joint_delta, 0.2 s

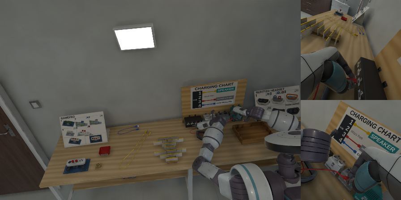R joints 93 44 -68 104 -141 50 -139, 854 -78 982, 33 15 -93, 85 39 36, 0, tips 22 47 153, 25 69 155, 9 56 79. L joints 76 14 -45 73 -14 -100 153, 954 201 863, 76 13 -63, 28 -95 15, 0, tips 17 -45 153, 25 -70 155, 9 -56 79. Torso joints 433. Base. Camera -443 583 2186, 82 2 -57, -6 -99 -12

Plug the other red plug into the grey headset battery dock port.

Rt503514495i502488496m500500500 L500500500497500503501500t507478492i503521492m500500500 B500500500
